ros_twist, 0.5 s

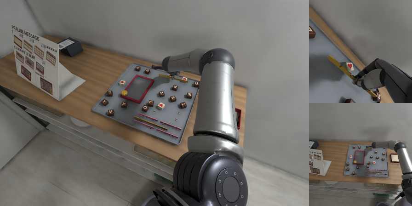R 475 -599 852, 3 -9 -100, 25 -96 9, 0, tips 12 32 105, 14 42 105, 5 37 57, -8 34 51. Base. Head -46 52. Camera 103 -57 1426, 43 -44 -78, -72 -70 0

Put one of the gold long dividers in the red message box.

twist: {linear: {x: -0.005, y: 0.001, z: 0.007}, angular: {x: 0.00, y: 0.00, z: 0.00}}
gripper: {position: 0.000}
thumb: {thumb_x: 0.000, thumb_y: 0.000, thumb_z: 0.000}
index: {index_x: 0.000, index_y: 0.000, index_z: 0.000}
middle: {middle_x: 0.000, middle_y: 0.000, middle_z: -0.003}
ring: {ring_x: 0.000, ring_y: 0.002, ring_z: -0.003}
cmd_vel: {linear: {x: 0.000, y: 0.000}, angular: {z: 0.000}}
head: {pan: 0.00, tilt: 0.00}
